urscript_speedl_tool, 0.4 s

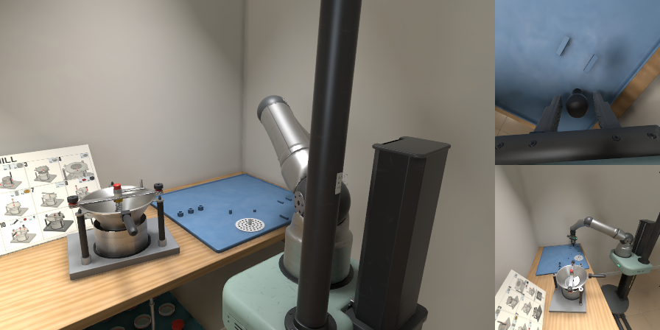R 231 519 1294, 0 100 0, 21 0 98, 46. Base. Camera 567, 1 29 96, 100 -2 0

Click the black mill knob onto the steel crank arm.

speedl(in_tool([0.000, 0.000, 0.012, 0.00, 0.00, 0.00]), a=5)
rq_move(149)
set_base([0.000, 0.000, 0.000])
